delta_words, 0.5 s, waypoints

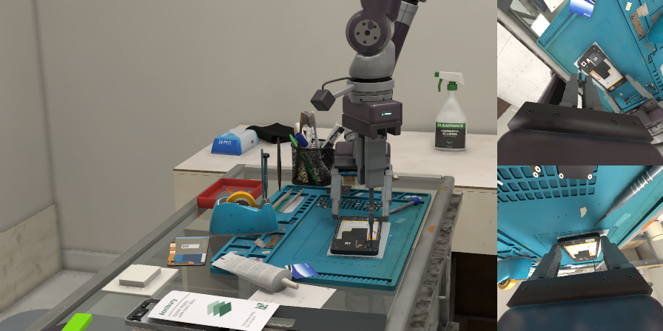R 177 459 1356, -12 80 -59, 98 0 -19, 74. L 174 355 1211, 1 100 0, -35 0 94, 14. Base. Camera 486, -1 26 96, 100 3 0

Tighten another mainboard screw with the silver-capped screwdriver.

R right 0 tipaway 0 close 6 L up 4 ccw 46 close 14 B500500500
